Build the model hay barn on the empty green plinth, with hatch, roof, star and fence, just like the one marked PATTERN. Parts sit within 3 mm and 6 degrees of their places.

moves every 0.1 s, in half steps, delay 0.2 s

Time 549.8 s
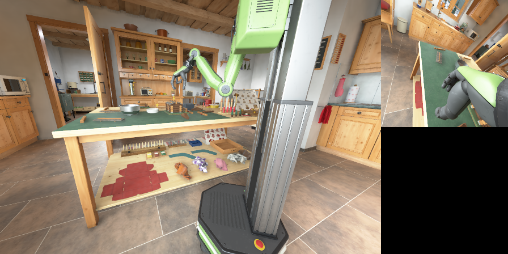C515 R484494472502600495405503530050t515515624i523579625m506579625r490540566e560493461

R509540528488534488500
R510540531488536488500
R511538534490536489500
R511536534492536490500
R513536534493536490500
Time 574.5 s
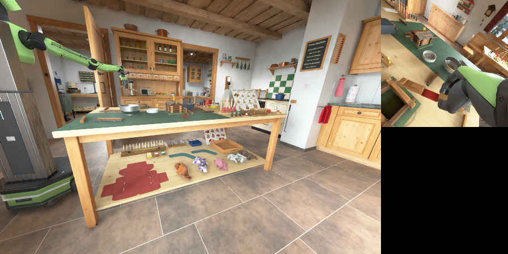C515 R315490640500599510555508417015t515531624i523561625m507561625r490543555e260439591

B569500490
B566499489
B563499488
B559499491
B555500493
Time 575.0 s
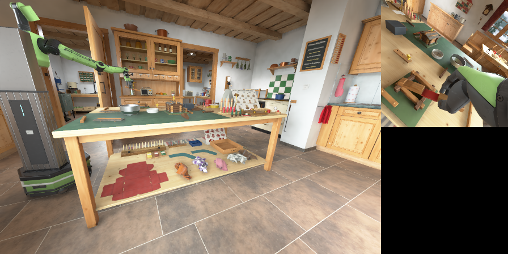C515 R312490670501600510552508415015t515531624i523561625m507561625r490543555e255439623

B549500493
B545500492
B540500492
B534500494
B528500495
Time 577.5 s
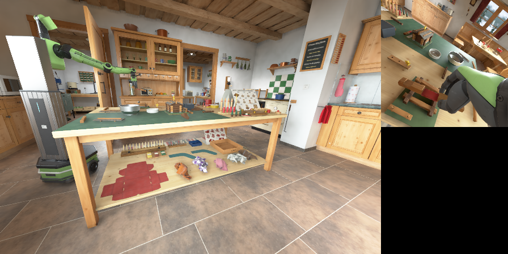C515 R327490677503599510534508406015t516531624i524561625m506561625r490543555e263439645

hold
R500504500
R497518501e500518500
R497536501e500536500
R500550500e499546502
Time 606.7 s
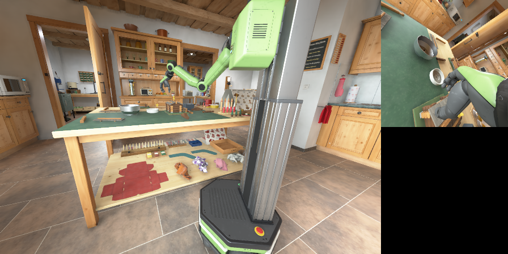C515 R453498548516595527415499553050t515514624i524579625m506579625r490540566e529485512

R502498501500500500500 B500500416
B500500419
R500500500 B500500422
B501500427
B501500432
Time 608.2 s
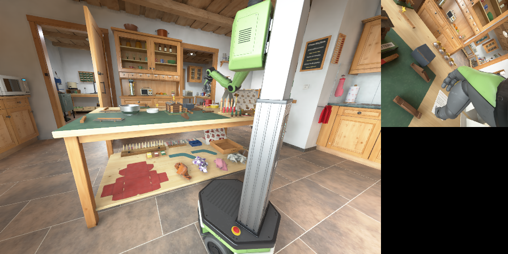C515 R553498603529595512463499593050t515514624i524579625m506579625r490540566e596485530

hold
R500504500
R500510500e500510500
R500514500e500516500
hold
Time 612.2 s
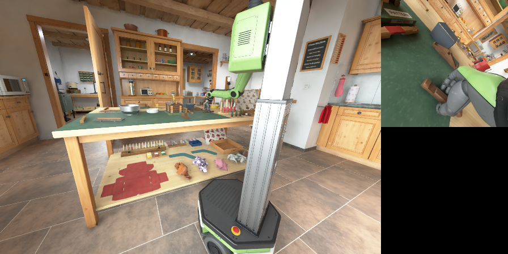C515 R554549603521597508461501592033t516524624i524571625m506571625r490540566e599497519

Rt500504500
Rt500505500i500495500m500495500
Rt500504500i500495500m500495500
Rt500504500i500495500m500495500
Rt500504500i500495500m500495500
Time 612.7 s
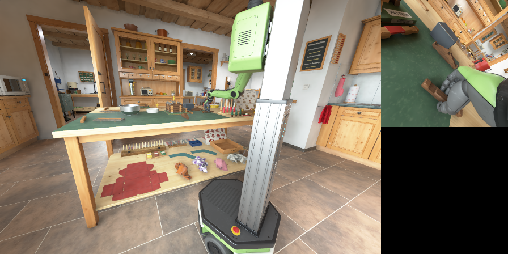C515 R554549603521597508461501592024t515527624i524566625m506566625r490540566e599497519

Rt500504500i500495500m500495500
R500500500t500502499i499498499m500499499
Rt500509497i499497498m500497498r500500499
Rt501515495i499495498m500495497r500500497
Rt501516495i499493498m500493497
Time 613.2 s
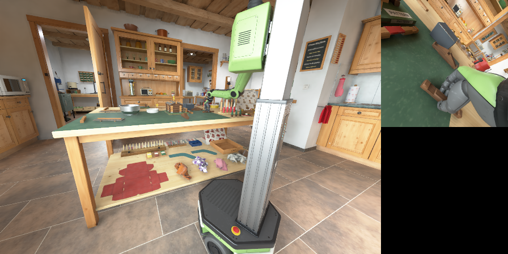C515 R554549603521597508461501592018t515529625i524561625m506562625r490540566e599497519

Rr500500497
Ri499492498r500500497
hold
Rr500500497
R500494500
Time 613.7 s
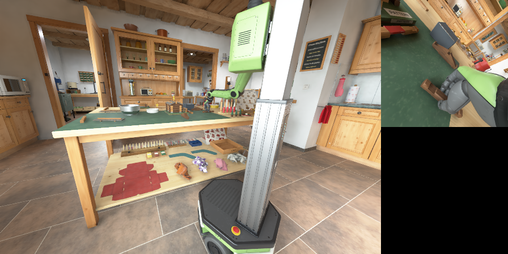C515 R554549603521597508461501592015t515531624i524561625m507562625r490540561e599497519

R498486499t502514496r500501497
R500474500501500498500
R500462500502500496500
R498440499503500497500r500501499
R495416496504500495500
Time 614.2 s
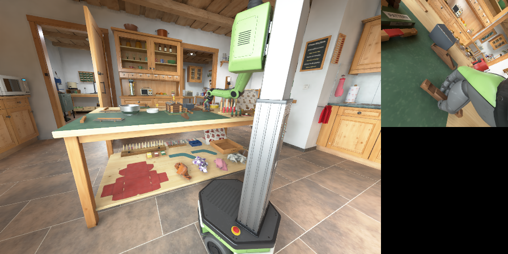C515 R554545603522597509461500592015t515531624i524561625m507562625r490541557e599497520

R482416477502496496500
R460436447498488499500r500501499
R444462420495484502500
R440478409494482504500
R442486404493482506500
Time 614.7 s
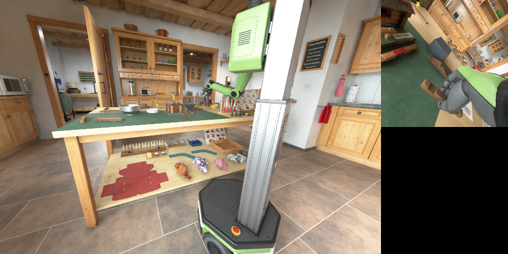C515 R548528596523597511456500590015t515531624i524561625m507562625r490542556e600497519

R448488400492480507500
R451486399492482507500
R456482397492482507500
R462478395491482509500
R469474394491482509500
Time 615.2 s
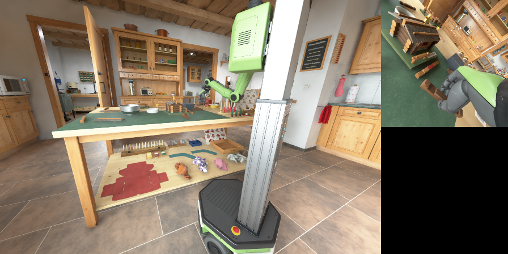C515 R535524571516598509442502581015t515531624i524561625m507562625r490543556e595504507

R476470393491484509500
R482466393491484511500
R488464400491486511500
R494468412493488510500
R499474429494490508500
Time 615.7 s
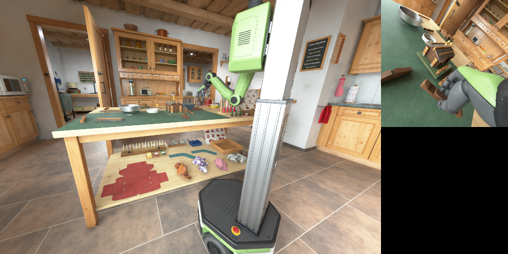C515 R528516543505600504430501571015t515531624i524561625m507562625r490543556e591510492

R500482452496494505500
R500488471497496503500
hold
hold
hold
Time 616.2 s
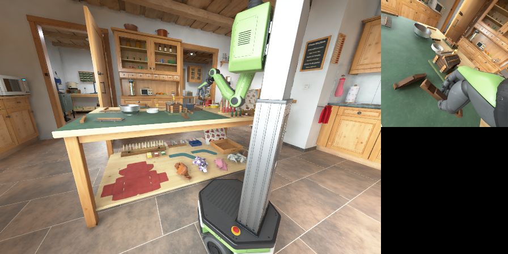C515 R528511530500600501425499567015t515531624i524561625m507562625r490543556e588512481

B500500501
B500500505
B500500513
B500500521
R498500499 B500500529
Rt503514496m499493497 B500500535
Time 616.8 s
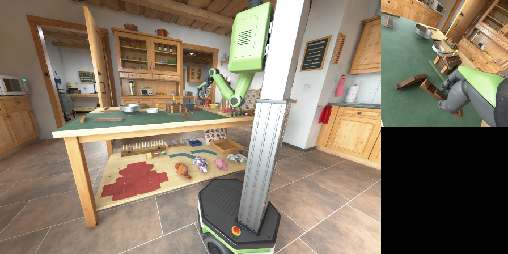C515 R526511529500600500424500566015t515531624i524561625m507562625r490543556e587512481

R498500499 B500500542
B500500548
R498500499500500500500 B500500554
B500500559
B500500565
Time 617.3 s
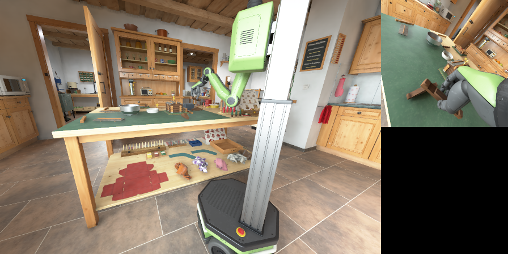C515 R511511518500600500415500553015t516531624i524561625m506561625r490543556e577512479

B500500569
B500500573
B500500577
B500500581
B500500584
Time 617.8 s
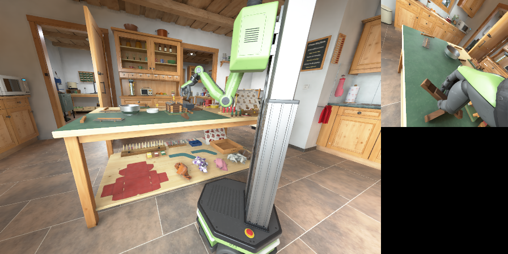C515 R490511496500600500405500531015t516531624i524561625m506561625r490543556e563512475

B500500585
B500500587
R501498498 B500500588
B500500588
B500500588
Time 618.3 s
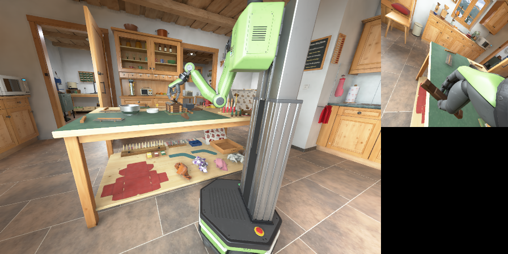C515 R474511467500600500400500504015t516531624i524561625m506561625r490543556e551512467

B500500587
B500500586
B500500584
Rt501514496i498492497 B500500580
B500500577
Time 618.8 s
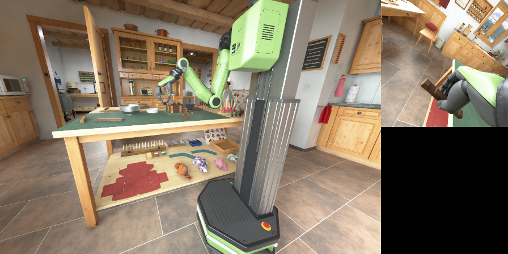C515 R467511429500600500404500472015t516531624i524561625m506561625r490543556e540512454

B500500573
B500500569
R500500500 B500500564
B500500558
B500500553
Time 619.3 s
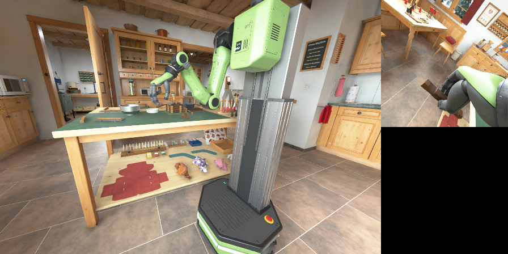C515 R470511393500600500417500445015t516531624i523561625m506561625r490543556e533512437

B500500547
B500500541
B500500534
B500500527
B500500519
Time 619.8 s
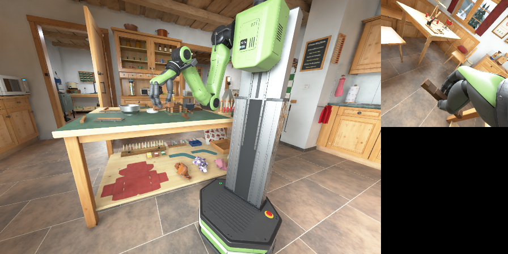C515 R478511373500600500428500431015t516531624i523561625m506561625r490543556e531512428

R499500502 B500500512
B500500506
hold
hold
hold
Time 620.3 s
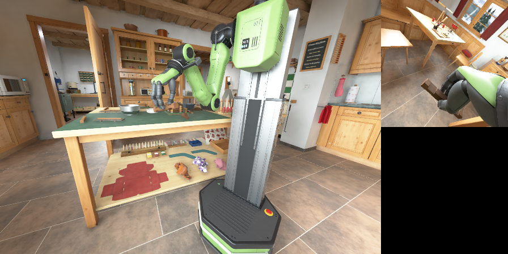C515 R480511368500600500431500427015t516531624i523561625m506561625r490543556e531512426

hold
Rt500514496m500494498 B503500499
B508500497
B513500494
B518500492
B522500490
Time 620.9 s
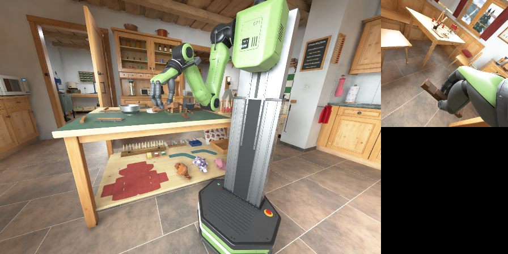C515 R478511367500600500431499428015t515531624i523561625m507561625r490543556e529512424

B526500489
B530500486
B535499485
B539499483
B543499482
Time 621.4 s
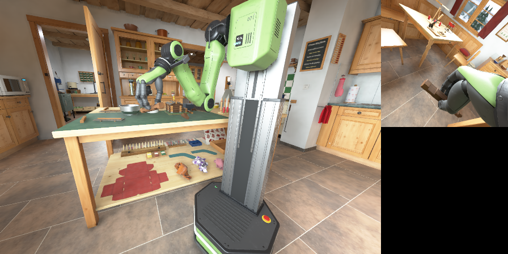C515 R468511362500600500428499430015t515531624i523561625m507561625r490543556e522512419

B546499481
B550499479
B553499478
B557499476
B560499475
